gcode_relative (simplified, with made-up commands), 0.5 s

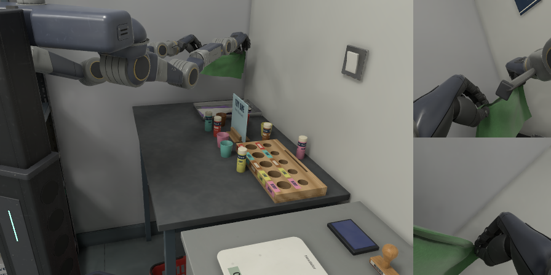R 885 -384 1153, 72 -30 -63, 66 0 75, 0, tips 14 33 124, 21 45 124, 4 45 124, -12 47 122, -28 49 109. L 782 -217 1148, 60 -54 -59, -67 6 -74, 0, tips 15 -38 124, 20 -53 125, 4 -52 125, -13 -47 121, -28 -49 109. Base. Camera -675 -623 1451, 87 22 -44, 26 -97 3

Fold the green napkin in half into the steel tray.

T1 G91 G1 X-2.3 Y-1.0 Z1.9 A-0.1 B-0.2 C0.0 S0.0
T2 G91 G1 X-2.8 Y-1.4 Z1.8
M100 (base) 21.4 13.2 0.0
